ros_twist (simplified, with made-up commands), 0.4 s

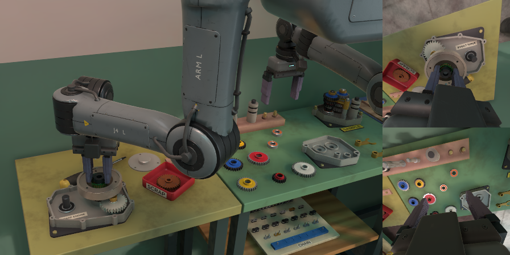R 429 -221 156, 0 0 -100, 0 -100 0, 94. L 319 351 88, 0 0 -100, 43 90 0, 32. Base. Camera -480 511 682, 78 -38 -50, -41 -91 5

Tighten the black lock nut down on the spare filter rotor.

right_twist: {linear: {x: 0.000, y: 0.000, z: 0.000}, angular: {x: 0.00, y: 0.00, z: 0.00}}
right_gripper: {position: 0.094}
left_twist: {linear: {x: 0.002, y: -0.002, z: 0.005}, angular: {x: 0.00, y: 0.00, z: 1.25}}
left_gripper: {position: 0.032}
cmd_vel: {linear: {x: 0.000, y: 0.000}, angular: {z: 0.000}}
